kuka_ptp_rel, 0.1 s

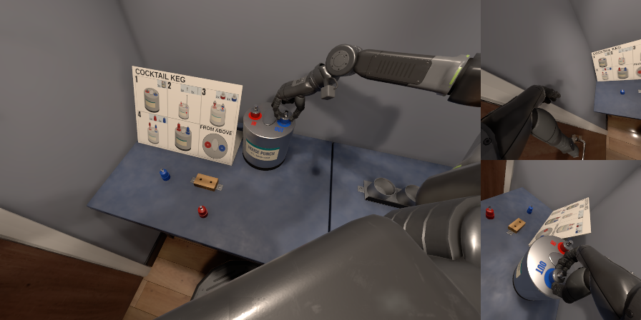R joints 105 76 -117 98 112 -44 -34, 452 -359 215, 0 0 -100, 70 71 0, 23, tips 16 27 124, 24 66 125, 6 65 125, -10 42 56, -22 42 51. L joints 10 127 29 99 122 -81 25, 343 353 612, 0 0 -100, -100 0 0, 96, tips 15 12 123, 21 -106 124, 4 -106 125, -13 -107 122, -28 -104 102. Torso joints 380. Base. Head -23 54. Camera 57 -29 662, 53 -23 -81, -40 -92 0

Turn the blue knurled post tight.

R: PTP_REL {A1 0.89, A2 0.72, A3 -0.87, A4 2.94, A5 -9.59, A6 0.75, A7 14.24}
R: GRIP(8.4)
